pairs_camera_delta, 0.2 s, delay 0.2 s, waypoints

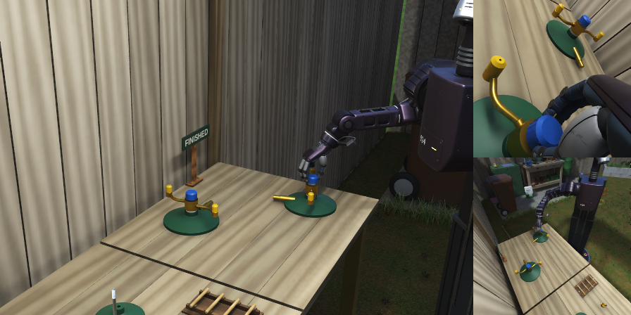R 244 63 1832, -2 92 38, -97 8 -25, 27, tips 11 22 104, 20 61 105, 5 61 105, -8 34 52, -18 33 46. Base. Camera 849, 3 -92 -38

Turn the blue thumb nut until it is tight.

position x=-2 y=-1 z=-3 rotation rx=-0.8 ry=+35.7 rz=+15.6 grip=-13 thumb thumb_x=+0 thumb_y=+0 thumb_z=+0 index index_x=+0 index_y=-1 index_z=+0 middle middle_x=+0 middle_y=+0 middle_z=+1 ring ring_x=+0 ring_y=+0 ring_z=+0 little little_x=+0 little_y=+0 little_z=+0 | base forward=+0 left=+0 turn_left=+0.0
